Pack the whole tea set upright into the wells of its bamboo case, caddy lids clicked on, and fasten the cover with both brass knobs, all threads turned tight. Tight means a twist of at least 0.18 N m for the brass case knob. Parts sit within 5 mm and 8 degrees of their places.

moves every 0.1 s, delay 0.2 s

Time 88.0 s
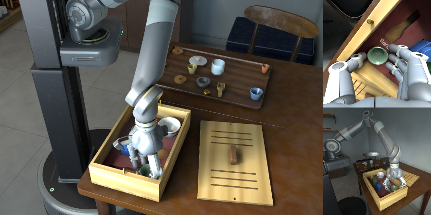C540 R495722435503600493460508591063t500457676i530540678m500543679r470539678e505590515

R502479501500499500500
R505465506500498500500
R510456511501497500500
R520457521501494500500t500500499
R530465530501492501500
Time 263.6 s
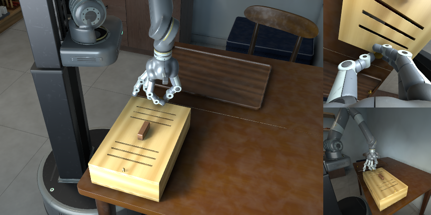C540 R504707508498600500400498494018t500482674i530497669m500523678r470597675e483560565

R495495498500451500500t500498500i500504501m500504500
R495498498500445500500t500493500i500514504m500507500r500505497
R496500498500444500500t500488500i500523506r500513492
R498502497501444500500t500487501i500524507m500503500r500519487
R499503497501455500500t500494501i500518505r500517487
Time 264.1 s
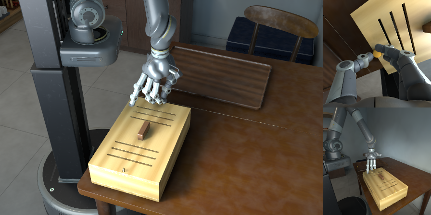C540 R501705507499600498432498427030t500476675i530506671m500529679r470602673e474556558

R500504498500477500500i500511503r500512490
R499504500r500507494
Rr500505497
R500501500i500502500
hold
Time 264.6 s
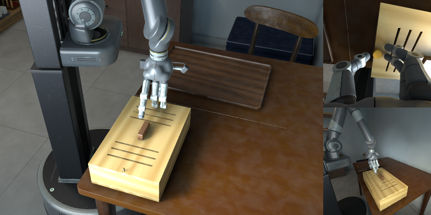C540 R501707506499600498478498403040t500468676i530528678m500531678r470622658e471554552

hold
Rt500507500i500493500m500491499
Rt500512500i500489500m500487499
Rt500512500i500489500m500487500
Rt500502500i500499500m500499500
Rt500508496i500495497m500493497r500496503
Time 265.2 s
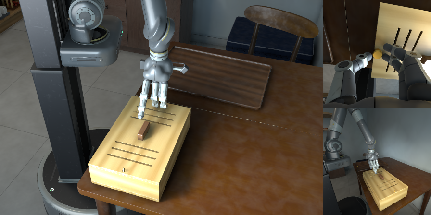C540 R501707506499600498477498403024t500475676i530523678m500522678r470624657e472555552

Rt500519491i500488494m500485493r500493506
Rt500524489i500483493m500480492r500492506
Rt500516493i500492497m500485494r500492506
R501499500500511500500t500515494i500497500m500484494r500492506
R502499501500533500500t500518492i500497500m500481493r500492505
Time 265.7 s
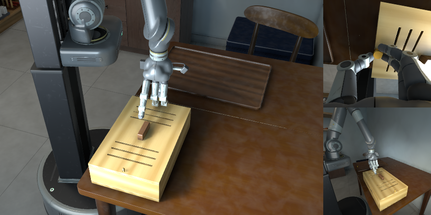C540 R501707506499600498477498403018t500480674i530509672m500521677r470617663e472555552

R503499502500550500500t500521491i500495499m500479492r500492505
R504499501500556500500t500523489i500494498m500477491r500492505
R503499501500557500500t500524488m500475490r500492505
R504499500500558499500i500501500m500474489r500492505
R503499499500547499500i500503501m500473489r500491504
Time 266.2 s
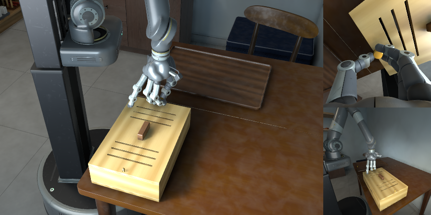C540 R502707508498600499417498444017t500481674i530503671m500521677r470606671e477557558

R500499499500525500500
Rt500521490i500508505m500472488r500495502
hold
hold
Rt500512495i500504503m500483494
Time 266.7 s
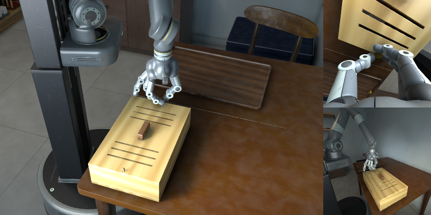C540 R504707508498600500400498494015t500483673i530498668m500522678r470595676e483560565

Rt500501500i500500499m500498500r500501500
Rt500499500i500501500m500501500
Rt500498500i500503500m500503500
Rt500498499i500505501m500504499
Rt500493500i500516505m500507500r500507496
Rt500488501i500528508m500507500r500517491
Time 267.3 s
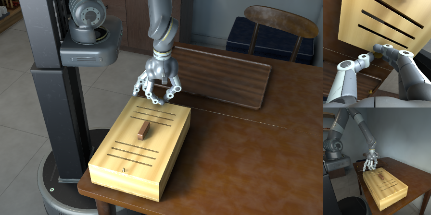C540 R503707508498600500400498495021t500480674i530499668m500524678r470596676e482560565

Rt500486501i500535509m500504500r500519489
Rt500492501i500527506r500518488
Rt500497501i500509503r500512491
R501495501i500499501r500509492
R502486502500499500500i500495500r500505495
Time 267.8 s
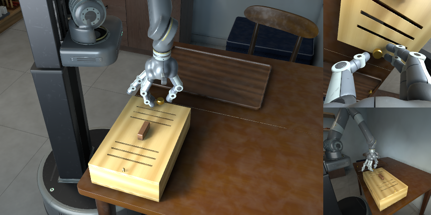C540 R503707508498600500400498495040t500467675i530534677m500530678r470617664e483560565

R508479509500495500500i500497500r500503497
R519478522500489500500
R527485535500484500500
R530496546500481500500
R527505554500479500500
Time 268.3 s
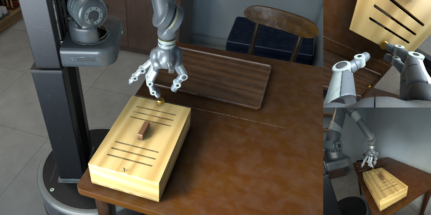C540 R509698514499600500401499483040t500467676i530531678m500530678r470624657e474556569

R523509560500479500500
R518509565500480500500
R512509569501480500500
R505510570501479500500
R498510570501480499500
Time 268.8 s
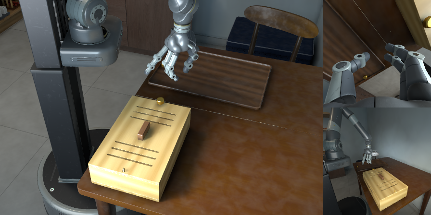C540 R521701547498600498415497447040t500467676i530531678m500530678r470624657e469557581

R491510568501480499500
R485510565501480500500
R481511559501480500500
R477513551501481500500
R477515540501483500500
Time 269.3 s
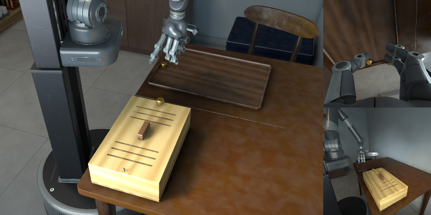C540 R517707584499600497442497419040t500467676i530530678m500530678r470624657e461558592

R481517528501487500500
R487517517501492500500
R492515508501496500500
R496511503501498500500
R499505500
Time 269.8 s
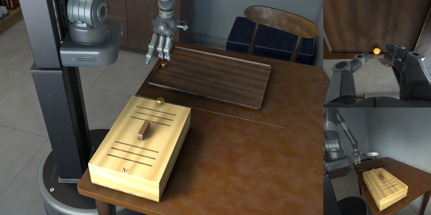C540 R507716601500600497464497407040t500467676i530530678m500530678r470624657e458560600

hold
hold
hold
hold
R500507500t500502500i500499500m500499500
R499514500t500509498i500493499m500493499r500496504
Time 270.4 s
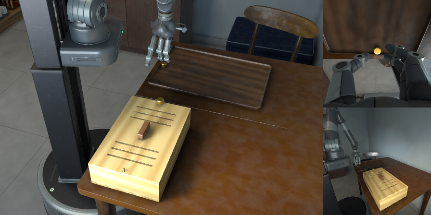C540 R506718601500600498465498407040t500467676i530530678m500530678r470624657e460561601

R499517500t500503500i500498500m500498500r500500501
R499517500t500511497i500491498m500491498r500495504
R499515500t500497501i500502501m500502501r500502498
R499512500
R500508499r500505496
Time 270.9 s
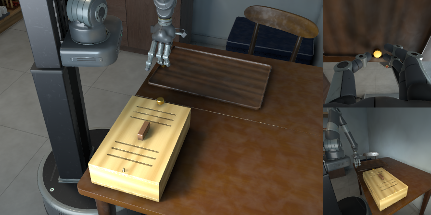C540 R506725601500600498465498407030t500473675i530526677m500526677r470622659e466565604

R500505499t500497501i500502500r500505496
R500502500
hold
hold
Rt500504501i500495500m500494500
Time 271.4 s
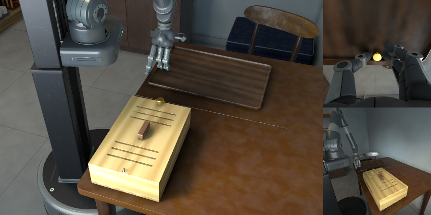C540 R506729601500600498465498407035t500470675i530528678m500528678r470623658e470567604

Rt500504500
Rt500504500i500495500m500494500
Rt500501500i500499500m500499500
Rt500503499i500499499m500498499r500500499
Rt500506498i500497499m500495498r500497502
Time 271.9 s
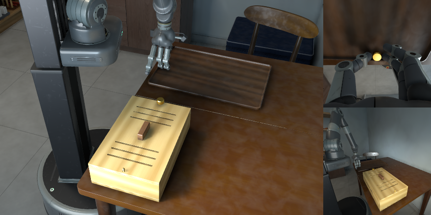C540 R506729601500600498465498407027t500473676i530524678m500523679r470623658e470567604

Rt500509497i500494498m500493497r500493505
Rr500493505
R500494499t500508498i500496499m500492498r500495504
R500483499r500498501
R502470496500497500500i500498500m500491498r500499500
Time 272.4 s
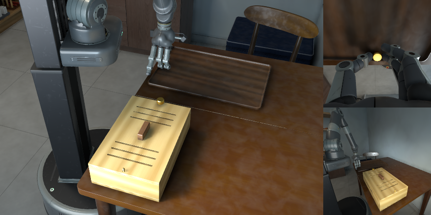C540 R505729601500600498464498407023t500476675i530519676m500523678r470610669e470568604

R504457490500493500500m500489497
R508454479500487501500i500498500r500495503
R512460467500481501500r500493504
R516472455500476500500
R516484445499473500500
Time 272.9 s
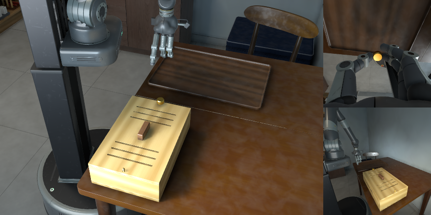C540 R508709595500600499479499402023t500477675i530516676m500523678r470606671e457557594

R515492440499473500500t500507498m500489497r500496502
R512496439499475500500
R509498439499476500500
R505498438499477500500r500497501
R503497438499478500500
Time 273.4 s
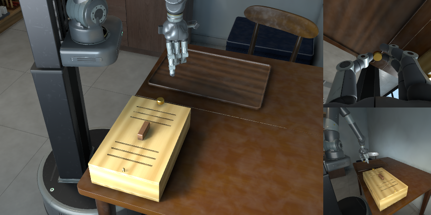C540 R516702564501600499527499404023t500477675i530515676m500523678r470599675e459552574

R501497437499478500500
R498497437499478500500i500499500m500488496r500498501
R495498438499479500500
R491497438499479500500
R488497438499478500500
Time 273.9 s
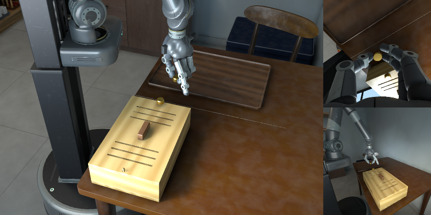C540 R517701530501600499565499424023t500477675i530515676m500523678r470596676e465552562

R487497437499478500500
R484497437499477500500i500501500
R482497438499476500500m500489496
R479496438499475500500t500506499m500489497
R477496438499473500500t500507498e506508470
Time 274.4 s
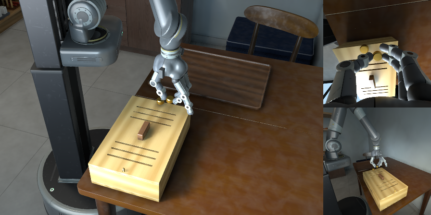C540 R510699495502600500590499457023t500477675i530515676m500523678r470595677e470554548

R475496439500472500500
R474497441499472500500
R474496444499472500500t500506498m500490497
R475496448499472500500i500501500m500491497
R475496452499471500500t500505499
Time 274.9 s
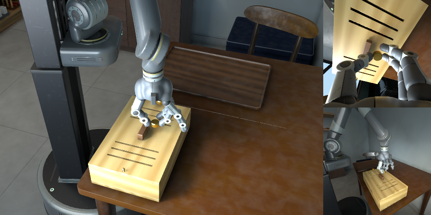C540 R497697462502600501600498508023t500477675i530515676m500523679r470595677e472559530

R475496456499471500500i500501501m500490497
R477496460499472500500
R479496464499474500500m500492498
R481496470499477500500t500504499i500501500
R484497476499479500500t500503499i500502500m500494498r500502499
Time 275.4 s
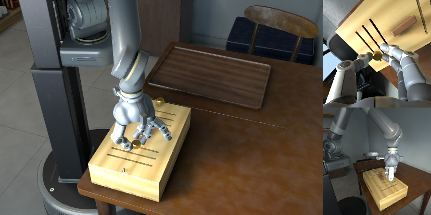C540 R484695437501600501581498558023t500476676i530517677m500522679r470595677e467564513

R488498482500483500500t500502499r500506497
R490498486500487500500i500502501r500510495
R493498490499490500500r500511494
R495498494499493500500t500506499i500499500m500492498r500506496
R498499497t500507498i500497499m500491497r500498501
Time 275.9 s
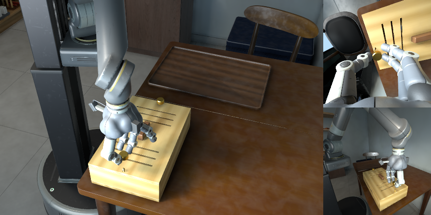C540 R476694425501600501558498582024t500475676i530519677m500522678r470602673e462567504

R499500499500499500500r500493503
Ri500499500m500492498r500492504
Rt500504499i500501500m500493498
Rt500503499m500494498r500501500
Ri500502500m500494498r500505498
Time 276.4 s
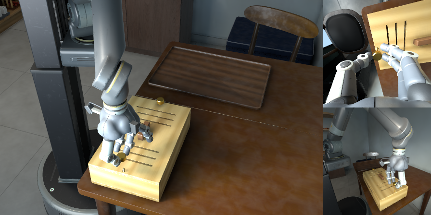C540 R476694424501600501554499584023t500476676i530517677m500522679r470599674e461568503

Rt500502499m500495498r500508496
Rt500503499m500494498r500508496
Rt500505499i500499500m500493498r500505497
R502502500501500500500t500508498i500497500m500491498r500498501
R503504499i500497499m500490497r500495503
R503508499501500500500t500507498m500491498r500493504
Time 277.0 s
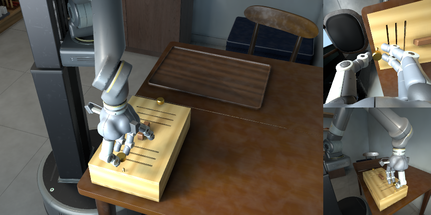C540 R476694424501600501554499584024t500475676i530519677m500522678r470607670e461568503

R501512500t500504498i500501500m500492497r500493503
R500513500t500503499i500502501m500493498r500497501
R500512500t500502499i500503501m500494498r500502499
R500511501r500508496
R500511501r500509495
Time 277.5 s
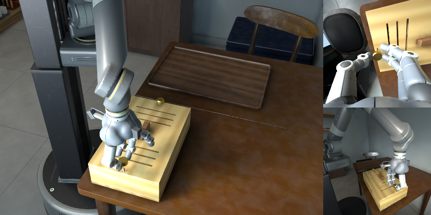C540 R477699424501600503554497584023t500476676i530517677m500522679r470598674e462570500

R500509500t500504499m500493498r500508496
R500507500t500505499i500499500r500502498
R500505500t500506499m500492498r500496502
R500504500r500496502
R500503500t500504499m500493498r500495503
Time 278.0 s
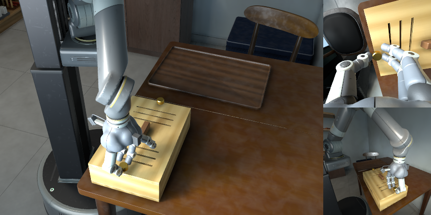C540 R477704424501600503554497584024t500475676i530519677m500522679r470609669e463573497

Rt500503499i500501500m500494498r500498501
Rt500502499m500495498r500502499
Ri500502500r500506496
R500500500500501500500i500502501m500496499r500509495
R500500500500517500500m500495499r500509494e509501503
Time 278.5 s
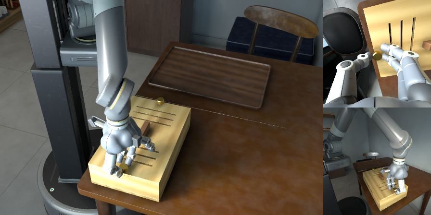C540 R477705424501600502554497584023t500476676i530518677m500523679r470603672e463573497

R500500500500539500500t500504499i500499500m500493498r500505497
R500500500500551500500r500499501
R499500500500555500500m500494498r500496503
R499500500500555500500t500503499i500500499m500495498
R499500501500555500500t500502499i500501500r500499500e522506508
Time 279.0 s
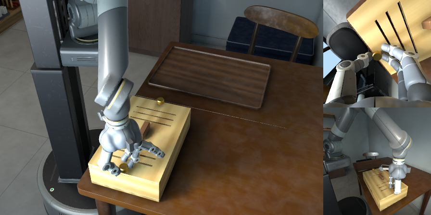C540 R476706424502600502587497549023t500476676i530519678m500522679r470613666e468574499

R499500501500555500500m500496499r500502498
R499500501500554500500t500503499i500500501m500494498
R499500501500554500500t500506498i500497499m500492497r500498501
R500500501500555500500t500508498i500496499m500491497r500493505
R500499501500555500500t500507498i500497499r500492505e528514509
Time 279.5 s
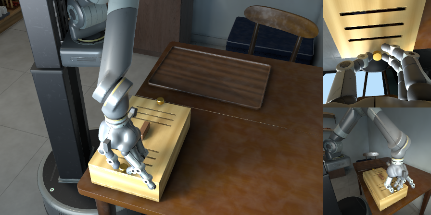C540 R476706424503600499585497448023t500476676i530520677m500522679r470611667e480577503

R500499501500555500500t500506498i500499500m500492498r500492505
R500500501500554500500t500504499i500501500m500493498r500492504
R500499501500554500500t500503499m500494498
R500499500500554500500i500502501m500495499r500500499
R501500500500555500500t500502500i500502501r500506497e528526507
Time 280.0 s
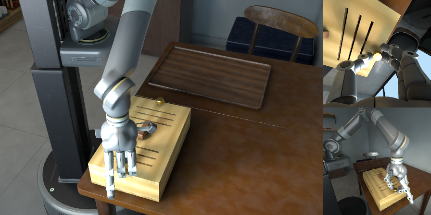C540 R476706424501600497497497400022t500477676i530516677m500522679r470602673e494584508

R501500500500555500500r500509495
R501500500500555500500i500502500r500509495
R501500500500555500500r500507496
R501500500500555500500t500502499m500496499r500507496
R501500499500554500500r500506496e517532501
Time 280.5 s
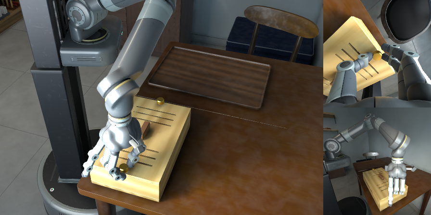C540 R476706424498600498412497453023t500475677i530519677m500522679r470607670e508598512

R501500499500554500500r500505496
R500500499500555500500r500505496
R500500500500555500500r500504497
R500500500500554500500
R500500499500555500500t500503499m500495498r500499500e507531497
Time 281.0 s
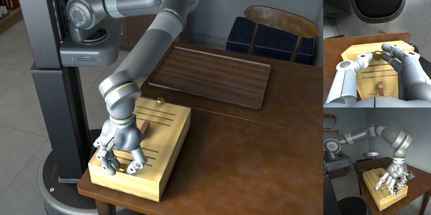C540 R477706424497600501416497554024t500475676i530520677m500522679r470616664e516614512

R499500499500555500500r500497502
R499500499500555500500i500499500r500496503
R499500499500555499500t500504499m500494498r500496503e503530497
R499500499500554499500t500505499i500498500r500495504
R499500500500538500500r500494504
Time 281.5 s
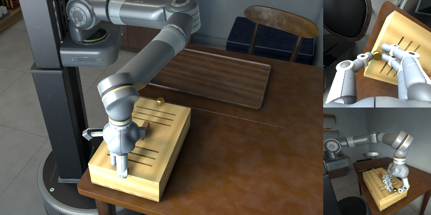C540 R477706424499600502505498600024t500475676i530520677m500522679r470616664e520631511

R499500500500515500500t500504499i500499500r500494504
Rt500502499i500501500m500495498r500497502
Rr500501499
R500500500500500500500m500496499r500504498
Rt500501500m500498500r500501499
